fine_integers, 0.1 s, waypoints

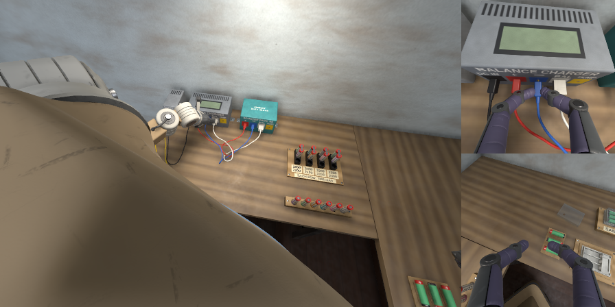R 422 -380 1018, 53 -37 -77, -58 -82 0, 31, tips 0 -24 146, 0 24 146. L 359 517 878, 51 31 -80, 61 -79 9, 5, tips 0 11 144, 0 -11 145. Base. Head 45 60. Camera 55 43 1513, 36 36 -86, 71 -70 0
42179,-38027,101822,26448,-8410,9619,3119,0,-2404,14607,0,2375,14637,35941,51689,87844,-27035,-9748,-9329,520,0,1075,14407,0,-1105,14490,0,0,0,7915,10402

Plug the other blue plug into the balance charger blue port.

42259,-37988,101794,26440,-8380,9577,3140,0,-2335,14557,0,2409,14646,36843,52436,87968,-26980,-9755,-9584,0,0,-2476,11752,0,3891,10099,-21,73,-3,7978,10386
